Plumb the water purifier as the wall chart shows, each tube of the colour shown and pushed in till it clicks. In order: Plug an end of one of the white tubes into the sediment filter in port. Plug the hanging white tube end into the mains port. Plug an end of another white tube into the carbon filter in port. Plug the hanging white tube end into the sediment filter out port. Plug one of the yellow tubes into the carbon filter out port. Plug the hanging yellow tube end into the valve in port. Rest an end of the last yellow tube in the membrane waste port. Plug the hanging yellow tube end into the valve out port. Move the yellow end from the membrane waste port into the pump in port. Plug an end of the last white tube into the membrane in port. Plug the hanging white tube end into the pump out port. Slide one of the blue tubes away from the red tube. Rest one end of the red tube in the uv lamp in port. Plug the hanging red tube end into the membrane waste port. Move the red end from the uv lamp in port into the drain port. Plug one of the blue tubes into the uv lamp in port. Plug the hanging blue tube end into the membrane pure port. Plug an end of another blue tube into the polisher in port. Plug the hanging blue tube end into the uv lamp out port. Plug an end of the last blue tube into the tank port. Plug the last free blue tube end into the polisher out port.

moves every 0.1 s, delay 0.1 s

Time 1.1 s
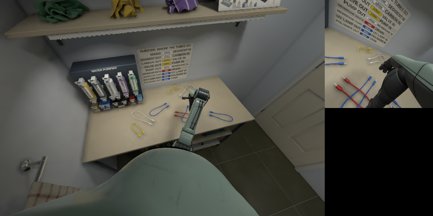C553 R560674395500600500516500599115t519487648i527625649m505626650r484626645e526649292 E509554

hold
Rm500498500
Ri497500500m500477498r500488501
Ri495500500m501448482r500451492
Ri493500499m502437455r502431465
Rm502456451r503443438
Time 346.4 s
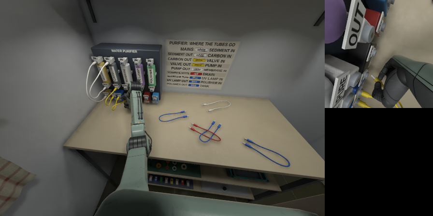C543 R428637423417535543537593496000t525542629i525567631m508554576r487552568e475619316 E416543

R501500504506495499500
R501500505
R501500505
R501499504
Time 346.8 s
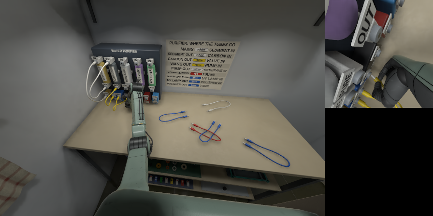C543 R428637425415534541538592504000t525542629i525567631m508554576r487552568e476620316 E416543

hold
hold
Rt503526484
hold
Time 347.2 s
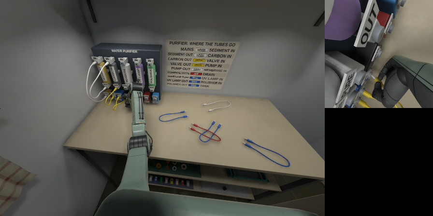C543 R428637425415534541538592504000t525542629i525567631m508554576r487552568e476619317 E416543

hold
hold
hold
hold
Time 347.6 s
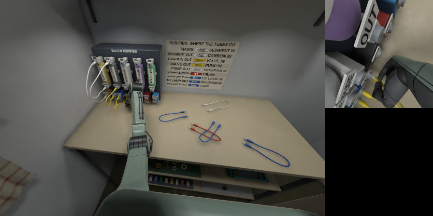C543 R428637425415534541538592504000t524542628i525567631m508554576r487552568e476619317 E416543

R501499497
R500499494
R499500492
R499500492
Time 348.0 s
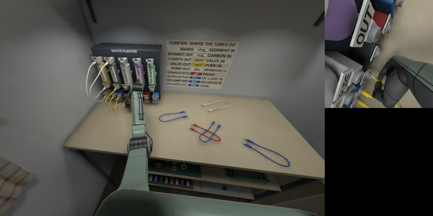C543 R428637423415534541538592504000t524542628i525567631m508554576r487552568e476621315 E416543

hold
hold
hold
hold
hold
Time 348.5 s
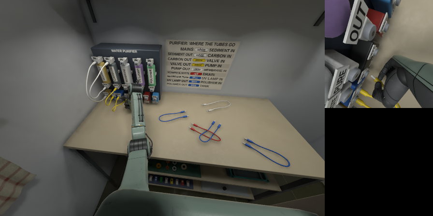C543 R428637422415534541538592504000t524542628i525567631m508554576r487552568e476622315 E416543

hold
R501499502
R501498504
R501498506
R502499506
R501499505
